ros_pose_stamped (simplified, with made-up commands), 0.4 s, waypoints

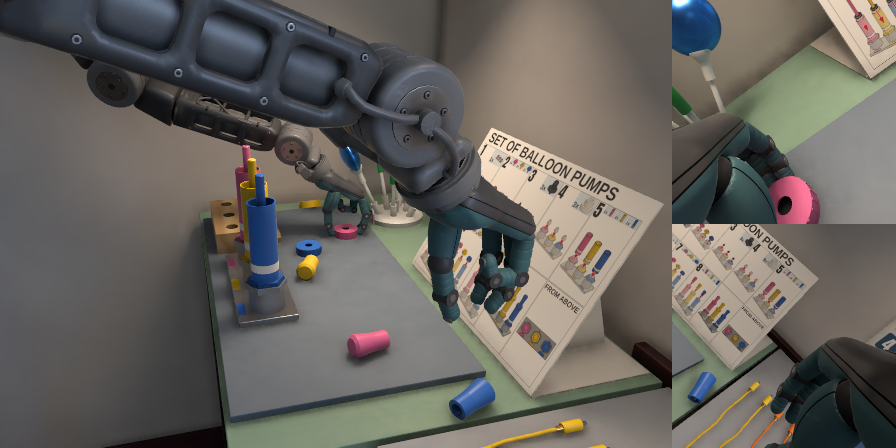R 523 -490 1010, -1 0 -100, 96 27 -1, 26, tips 15 26 125, 24 67 126, 6 68 125, -10 40 66. L 613 205 787, 0 0 -100, -100 3 0, 45, tips 15 -15 125, 24 -75 125, 6 -75 125, -10 -40 64. Base. Camera 280 -912 1285, 25 89 -38, 96 -27 -1
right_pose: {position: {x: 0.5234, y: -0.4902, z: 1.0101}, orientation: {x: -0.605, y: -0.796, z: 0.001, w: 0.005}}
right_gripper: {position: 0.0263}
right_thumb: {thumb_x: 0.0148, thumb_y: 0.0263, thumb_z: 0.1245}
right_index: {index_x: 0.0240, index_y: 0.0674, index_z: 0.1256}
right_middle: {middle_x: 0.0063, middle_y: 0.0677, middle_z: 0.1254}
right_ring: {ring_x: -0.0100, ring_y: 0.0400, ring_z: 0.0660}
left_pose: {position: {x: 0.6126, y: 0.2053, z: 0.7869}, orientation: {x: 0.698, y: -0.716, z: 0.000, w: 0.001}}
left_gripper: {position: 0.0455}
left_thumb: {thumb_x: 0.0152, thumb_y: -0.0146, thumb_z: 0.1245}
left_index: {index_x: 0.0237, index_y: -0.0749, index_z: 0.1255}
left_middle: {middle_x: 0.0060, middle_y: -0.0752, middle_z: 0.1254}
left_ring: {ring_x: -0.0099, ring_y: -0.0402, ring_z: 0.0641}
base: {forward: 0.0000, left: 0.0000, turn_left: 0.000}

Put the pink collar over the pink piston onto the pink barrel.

right_pose: {position: {x: 0.5235, y: -0.4901, z: 1.0101}, orientation: {x: -0.605, y: -0.796, z: 0.001, w: 0.005}}
right_gripper: {position: 0.0262}
right_thumb: {thumb_x: 0.0148, thumb_y: 0.0264, thumb_z: 0.1245}
right_index: {index_x: 0.0236, index_y: 0.0676, index_z: 0.1256}
right_middle: {middle_x: 0.0063, middle_y: 0.0681, middle_z: 0.1255}
right_ring: {ring_x: -0.0100, ring_y: 0.0400, ring_z: 0.0661}
left_pose: {position: {x: 0.6117, y: 0.1906, z: 0.8107}, orientation: {x: 0.698, y: -0.716, z: 0.000, w: 0.001}}
left_gripper: {position: 0.0297}
left_thumb: {thumb_x: 0.0172, thumb_y: -0.0396, thumb_z: 0.1195}
left_index: {index_x: 0.0227, index_y: -0.0609, index_z: 0.1225}
left_middle: {middle_x: 0.0060, middle_y: -0.0622, middle_z: 0.1214}
left_ring: {ring_x: -0.0099, ring_y: -0.0402, ring_z: 0.0594}
base: {forward: 0.0001, left: 0.0000, turn_left: 0.000}
